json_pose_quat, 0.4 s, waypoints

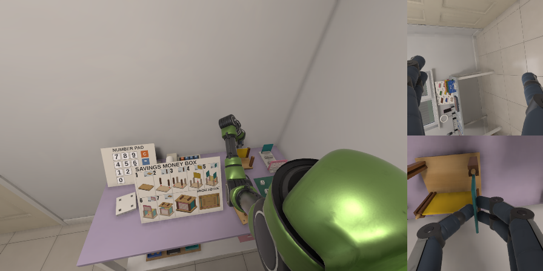R 556 -603 157, 12 -7 -99, 48 88 0, 0, tips 0 -8 145, 12 8 146, -12 8 146. L 446 487 201, 72 53 -44, -36 -26 -90, 126, tips 0 75 145, 12 -74 147, -12 -74 147. Base. Head -35 40. Camera 103 -50 834, 63 -44 -64, -57 -82 0
{"right": {"position": [0.556, -0.603, 0.157], "rotation": [0.069, 0.246, 0.967, -0.019], "gripper": 0.000, "thumb": [0.000, -0.008, 0.145], "index": [0.012, 0.008, 0.146], "middle": [-0.012, 0.008, 0.146]}, "left": {"position": [0.446, 0.487, 0.201], "rotation": [0.471, -0.756, 0.388, -0.238], "gripper": 0.126, "thumb": [0.000, 0.075, 0.145], "index": [0.012, -0.074, 0.147], "middle": [-0.012, -0.074, 0.147]}, "base": [0.000, 0.000, 0.000], "head": [-0.612, 0.692]}

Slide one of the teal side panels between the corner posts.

{"right": {"position": [0.556, -0.603, 0.113], "thumb": [0.000, 0.005, 0.139], "index": [0.012, 0.000, 0.142], "middle": [-0.012, -0.001, 0.142]}}
